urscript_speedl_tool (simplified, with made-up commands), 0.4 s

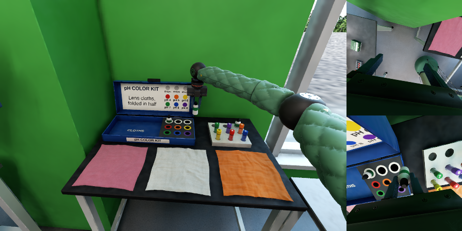R 135 430 860, 0 100 0, 100 0 -7, 30. L -633 233 477, 0 100 0, 100 0 -7, 110. Base. Camera 1393, 0 50 87, 100 0 0

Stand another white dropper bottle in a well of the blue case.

right: speedl(in_tool([-0.002, -0.197, 0.017, 0.00, 0.00, 0.00]), a=5)
right: rq_move(191)
left: speedl(in_tool([-0.001, 0.000, 0.000, 0.00, 0.00, 0.00]), a=5)
left: rq_move(0)
set_base([0.000, 0.000, 0.000])
